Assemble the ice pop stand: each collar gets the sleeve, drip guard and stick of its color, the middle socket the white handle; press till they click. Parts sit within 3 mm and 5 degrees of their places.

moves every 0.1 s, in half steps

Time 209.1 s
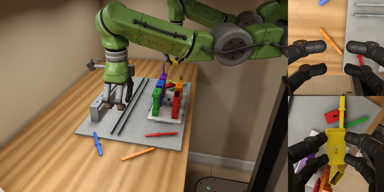C530 R537598508499600500598501520021t518482645i518519646m482519646r482481646e612554496 L481594400500600500525500597024t518520631i518480630m482480630r482520631e556546400

R552486419500558498500
R520494410500550498500
R494500413497540497500
R484504428498528498500
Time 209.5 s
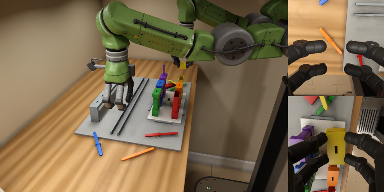C530 R542596490500600501598500483021t518482645i518519646m482519646r482481646e616556495 L481594400500600500525500597024t518520631i518480630m482480630r482520631e556546400

R488506445498516498500
R496504472498508500500
R502500491
hold
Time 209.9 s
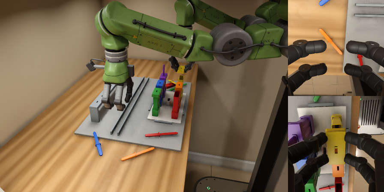C530 R540597483500600500597500475021t518482645i518519646m482519646r482481646e613558495 L480594400500600500525500597024t518520631i518480630m482480630r482520631e556546400

hold
R503524503500498498500
R503548503e504516501
R502542502498498500500
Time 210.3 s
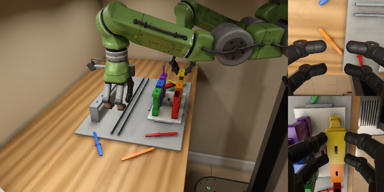C530 R540602483501600500597499476021t518482645i518519646m482519646r482481646e613560495 L481594400500600500525500597024t518520631i518480630m482480630r482520631e556546400

R502524500
R502516500
R504516501
R504522501
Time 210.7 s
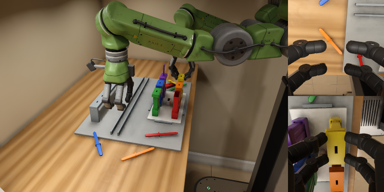C530 R541607483501600499597499476021t518482645i518519646m482519646r482481646e615562495 L481594400500600500525500597024t518520631i518480630m482480630r482520631e556546400

R502526500500500500500
R502530502
R504534501 L500500502
R506534501
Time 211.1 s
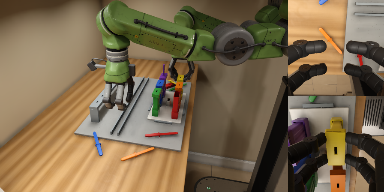C530 R540609483499600499597501476021t518481645i518519645m482519645r482481646e614564495 L481594400500600500525500597024t518520631i518480630m482480630r482520631e556546400

R506530501
R507516503
R504502501
R502500502
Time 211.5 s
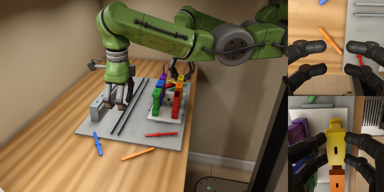C530 R540608483500600499597500476021t518481645i518519645m482519645r482481646e614563495 L481594400500600500525500597024t518520631i518480630m482480630r482520631e556546400

R504502501
hold
hold
R502498500
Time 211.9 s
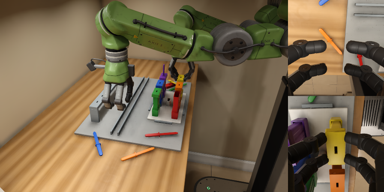C530 R540608483500600499597499476021t518481645i518519645m482519645r482481646e614563495 L481594400500600500525500597024t518520631i518480630m482480630r482520631e556546400

hold
hold
R502500502
hold
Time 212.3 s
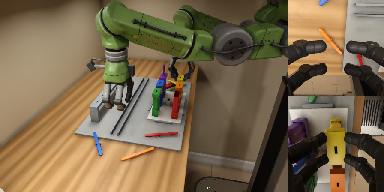C530 R540608483501600499597499476021t518481645i518518645m482519645r482481646e614563495 L480594400500600500525500597024t518520631i518480630m482480630r482520631e556546400

hold
Rt500510496i500485494m500484494r500516494
R504502501t500499500i500499500m500499500r500501500
Ri500501500m500501500r500499500
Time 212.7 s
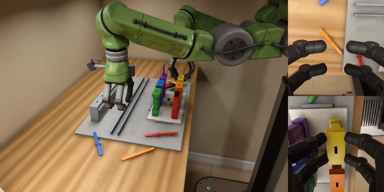C530 R540608483501600499597499476023t518480645i518519645m482519645r482480646e614563495 L481594400500600500525500597024t518520631i518480630m482480630r482520631e556546400

Rt500499500i500501500m500501500r500499500
Rt500499500i500502500m500501500r500499500
R502502502t500498500i500502500m500502500r500498500
Rt500494500i500506500m500506500r500493500
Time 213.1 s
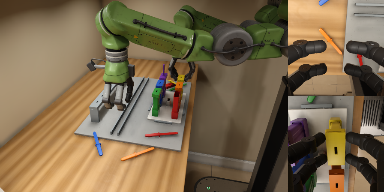C530 R541608483501600499597499476028t518478645i518522645m482522646r482478646e614563495 L481594400500600500525500597024t518520631i518480630m482480630r482520631e556546400

Rt500493501i500506501m500507501r500493500
Rt500495501
Ri500503501
R502484500
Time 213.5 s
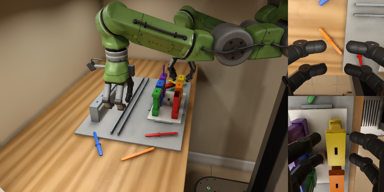C530 R541608483501600499597499476040t518472646i518527646m482528646r482472646e615563495 L481594400500600500525500597024t518520631i518480630m482480630r482520631e556546400

R502458502
R507446523500492500500
R515452558502482500500
R511470581502470502500e510478500
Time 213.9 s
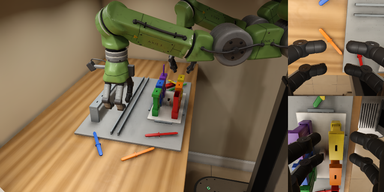C530 R542599489501600499598499482040t518472646i518528646m482528647r482471646e616557495 L480594400500600500525500597024t518520631i518480630m482480630r482520631e556546400

R501490590500460502500e498496498
R491502582500458500500e484504499
R485506563502464500500
R486506540502476500500
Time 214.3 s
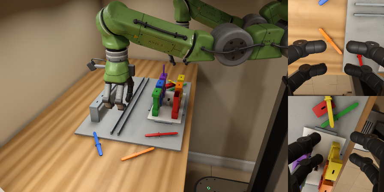C530 R540598506500600499599500511040t518472646i518528646m482528647r482471646e613557495 L481594400500600500525500597024t518520631i518480630m482480630r482520631e556546400

hold
hold
R504498499
hold
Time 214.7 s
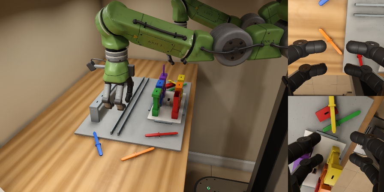C530 R539598508500600500599500515040t518472646i518528646m482528647r482471646e613556496 L481594400500600500525500597024t518520631i518480630m482480630r482520631e556546400

Rt500498501i500503501m500502501r500498501
Rt500487504i500514503m500513503r500487503
Rt500471503i500530503m500529503r500471503
Rt500463500i500539500m500539500r500461500
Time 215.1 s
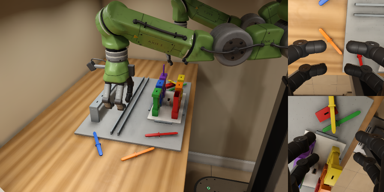C530 R539599508500600500599500515067t518458650i518541650m482541650r482459650e612556496 L481594400500600500525500597024t518520631i518480630m482480630r482520631e556546400

Rt500468497i500533497m500533497r500467497
hold
hold
Rt500498499m500503499
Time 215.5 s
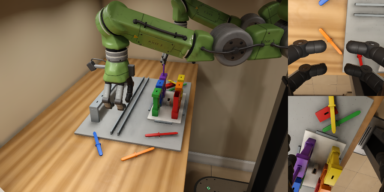C530 R539599508500600500599500515126t518427647i518573647m482573647r482427647e612556496 L481594400500600500525500597024t518520631i518480630m482480630r482520631e556546400

hold
R497510503500500498500t500510500i500495500m500495500r500505500
R488530511497500495500t500513500i500489500m500489500r500511500
R479552519488500484500i500489500m500489500r500512500
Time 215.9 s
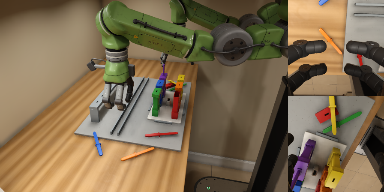C530 R538602509502600499599498515117t518435647i518568647m482568647r482432647e610557496 L481594400500600500525500597024t518520631i518480630m482480630r482520631e556546400

R473566526476502466500t500507499i500490499m500490499r500511499
R469568535469502460500t500505499i500490499m500490499r500511499
R464560553466498475500t500505500i500489500m500489500r500511500
R471556566469498497500t500505500i500488500m500488500r500512500
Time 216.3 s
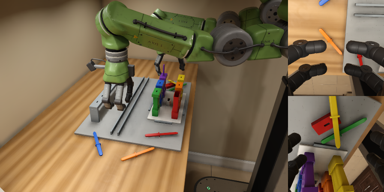C530 R531616516526594478596478518096t518443646i518555646m482555646r482446646e588555505 L480594400500600500525500597024t518520631i518480630m482480630r482520631e556546400

R501552563482498522500t500507500i500488498m500488498r500513496
R529548549496498538500t500507500i500488494m500488494r500512492
R536542525503500532500t500508500i500487488m500487487r500513486
R524536509504500520500t500508498i500487486m500488486r500512488
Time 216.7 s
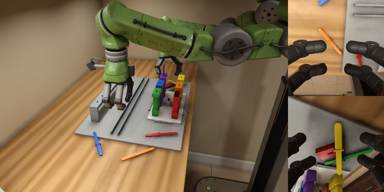C530 R533626527509595470598497520071t518452647i518539641m482538641r482463639e595563507 L481594401500600500525500597024t518520631i518480630m482480630r482520631e557546400

R508522500504500507500t500509494i500489490m500489490r500511492
Rt500509491i500490495m500490496r500510497
R496502501t500510488i500491499m500490499r500506499
Rt500511490i500494500m500494500r500506500
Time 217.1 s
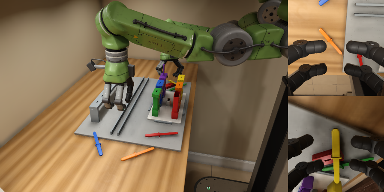C530 R533630527506596472598500520045t518464637i518525631m482525631r482475631e596565506 L480594400500600500525500597024t518520631i518480630m482480630r482520631e556546400

Rt500509494i500495500m500495500r500505500
Rt500508497
Rt500507499
Rt500506500
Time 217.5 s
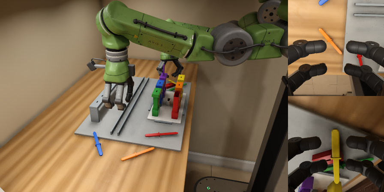C530 R534629527506596472598500520029t518475631i518521631m482520631r482480631e597565506 L481594400500600500525500597024t518520631i518480630m482480630r482520631e556546400

Rt500505500
R502510498t500501499i500495498m500496498r500504498
R502522498t500500499i500500499m500500499r500499500
R502526498500502502500t500501500r500499500
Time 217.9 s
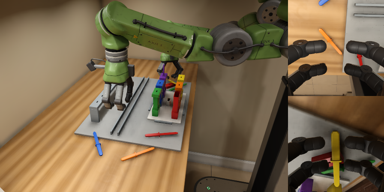C530 R534632527506596472598500520023t518479630i518518630m482518630r482482630e597566506 L480594400500600500525500597024t518520631i518480630m482480630r482520631e556546400

R503524495i500502501m500502501
R503514495
hold
R502500500
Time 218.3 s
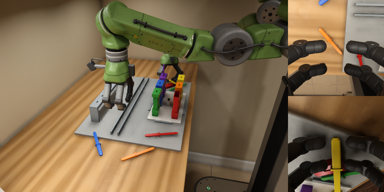C530 R534635526505596472598500519024t518480631i518520631m482520631r482480630e597568506 L481594400500600500525500597024t518520631i518480630m482480630r482520631e556546400

hold
Rt500502500i500499500m500499500r500501500
Rt500505500i500495500m500495500r500505500
Rt500505500
Rt500504500i500495500m500495500r500505500
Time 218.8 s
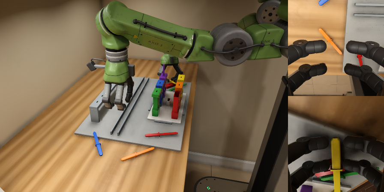C530 R534635526505596472598500519016t518485631i518517631m482516631r482484631e597568506 L481594400500600500525500597024t518520631i518480630m482480630r482520631e556546400

Rt500503500i500495500m500495500r500505500
Ri500495500m500495500r500505500
Rt500503500i500495500m500495500r500505500
Rt500503500i500495500m500500499r500499500
Rt500500499i500499499m500498498r500502498
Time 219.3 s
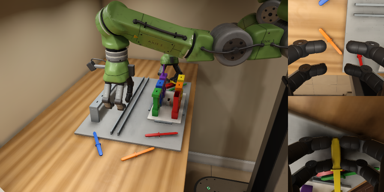C530 R534635526505596472598500519009t518487631i518512631m482513631r482487631e597568506 L481594400500600500525500597024t518520631i518480630m482480630r482520631e556546400

Rt500502498i500495497m500493496r500506496
Rt500504497i500492495m500490495r500511495
Rt500506496i500490494m500489494r500511494
Ri500491495m500489495r500511495
R498480498499498496500t500505497
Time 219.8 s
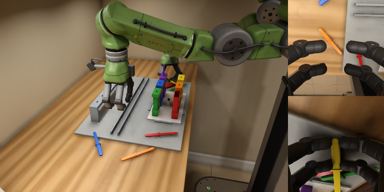C530 R534635526506596471598500520007t518488630i518511630m482512630r482488630e597568506 L481594400500600500525500597024t518520631i518480630m482480630r482520631e556546400

R493452495498496490500
R475426489494482493500
R453414479492462502500r500511494
R436414469499450513500
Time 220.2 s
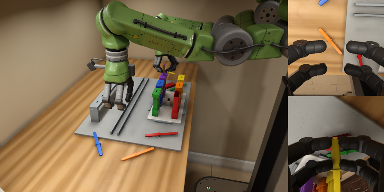C530 R526619523513595471592499538007t518488630i518511630m482512631r482488631e589560508 L481594401500600500525500597024t518520631i518480630m482480630r482520631e556546400

R428420462507446523500
R434424459515442534500
R446424458523436540500
R466426458529434541500
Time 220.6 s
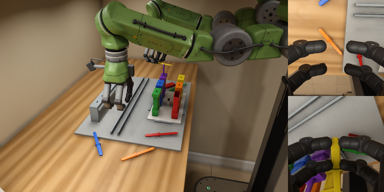C530 R512603515498599488564511576007t518488630i518511630m482512631r482488631e586555504 L480594400500600500525500597024t518520631i518480630m482480630r482520631e556546400

R483428461534436542500
R498430464537448547500
R512428463538464555500
R527434462535482560500
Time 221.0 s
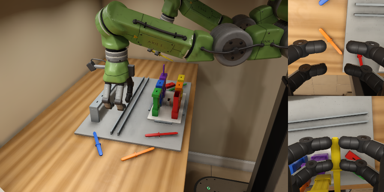C530 R511587507462592510531502595007t518488630i518511630m482512631r482488631e603558496 L481594400500600500525500597024t518520631i518480630m482480630r482520631e556546400

R535444462530494565500
R543456460525498568500
R554466456522498575500
R560478456521498577500
